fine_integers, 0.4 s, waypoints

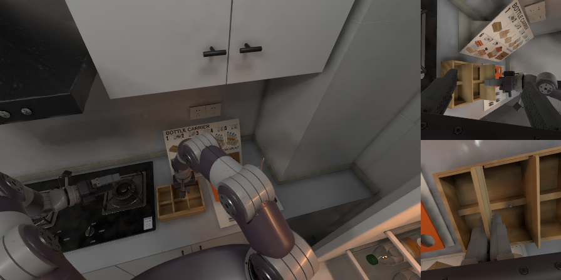R 483 -28 913, 1 0 -100, 4 100 0, 7. L 502 250 1081, 42 -80 -43, -20 -54 82, 94. Base. Head -16 47. Camera 21 -19 1747, 66 -18 -73, -27 -96 0
48341,-2805,91288,620,31304,11,734,50210,24957,108093,20642,391,5802,9400,0,0,0,-2714,8141

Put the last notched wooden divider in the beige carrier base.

48485,-2719,90485,466,31322,7,7,50229,24971,108079,20645,391,5800,9400,10,18,0,-2714,8141
